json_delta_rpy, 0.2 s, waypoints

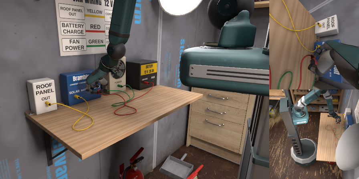R 571 -57 67, 14 -45 -88, 86 50 -12, 2, tips 19 34 107, 18 58 109, 6 44 63. Base. Camera 32 614 322, 44 -85 -27, -89 -46 1

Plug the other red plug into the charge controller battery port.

{"arm": {"position": {"x": -10.9, "y": -3.9, "z": -32.7}, "rotation": {"roll": 5.1, "pitch": -3.9, "yaw": -7.1}, "grip": 0.00, "thumb": {"thumb_x": 0.9, "thumb_y": 19.3, "thumb_z": -11.6}, "index": {"index_x": 5.0, "index_y": -19.5, "index_z": -14.3}, "middle": {"middle_x": 0.0, "middle_y": 0.0, "middle_z": -0.1}}, "base": {"forward": 0.1, "left": 0.0, "turn_left": 0.0}}
